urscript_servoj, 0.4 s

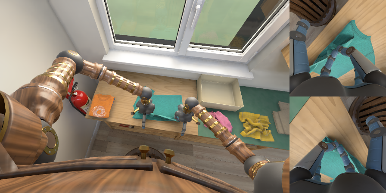R joints 81 35 -121 101 31 -84 -56, 465 -223 894, -4 0 -100, -13 99 0, 0, tips 0 -10 179, 116 0 177, 0 10 180, -116 0 176. L joints 29 68 -131 102 58 -58 1, 462 60 937, -5 -1 -100, -3 100 -1, 0, tips 0 8 180, 116 0 177, 0 -11 180, -115 0 177. Torso joints 671. Base. Camera 101 9 1896, 46 7 -88, 15 -99 0
servoj([1.4085, 0.6135, -2.1130, 1.7615, 0.5408, -1.4619, -0.9838]) # right
rq_move(255) # right
set_thumb([0.000, -0.010, 0.179]) # right
set_index([0.116, 0.000, 0.177]) # right
set_middle([0.000, 0.010, 0.180]) # right
set_ring([-0.116, 0.000, 0.176]) # right
servoj([0.5028, 1.1790, -2.2816, 1.7782, 1.0103, -1.0209, 0.0260]) # left
rq_move(255) # left
set_thumb([0.000, 0.008, 0.180]) # left
set_index([0.116, 0.000, 0.177]) # left
set_middle([0.000, -0.011, 0.180]) # left
set_ring([-0.115, 0.000, 0.177]) # left
set_torso([0.671])
set_base([0.000, 0.000, 0.0000])

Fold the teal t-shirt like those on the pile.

servoj([1.4492, 0.6383, -2.1722, 1.8018, 0.5571, -1.4794, -0.9678]) # right
set_thumb([0.000, 0.017, 0.161]) # right
set_index([0.116, 0.000, 0.176]) # right
set_middle([0.000, -0.029, 0.150]) # right
servoj([0.5172, 1.1851, -2.2848, 1.8763, 1.0205, -1.0644, 0.1050]) # left
set_thumb([0.000, -0.022, 0.159]) # left
set_index([0.116, 0.000, 0.176]) # left
set_middle([0.000, 0.028, 0.150]) # left
set_ring([-0.116, 0.000, 0.176]) # left
set_base([0.000, 0.000, 0.0003])
